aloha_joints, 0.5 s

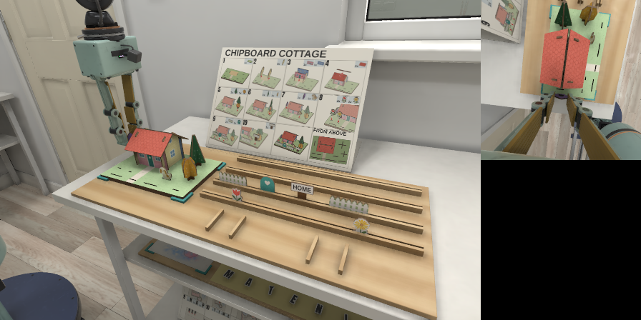R joints 42 29 137 1 15 47, 410 -338 87, -1 2 -100, -100 0 1, 33. Torso joints 18. Base. Camera -94 -961 382, 77 43 -47, 46 -89 -6
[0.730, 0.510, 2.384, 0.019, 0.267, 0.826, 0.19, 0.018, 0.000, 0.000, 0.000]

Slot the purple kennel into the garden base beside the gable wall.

[0.737, 0.544, 2.386, 0.036, 0.216, 0.803, 0.00, 0.018, 0.000, 0.000, 0.000]
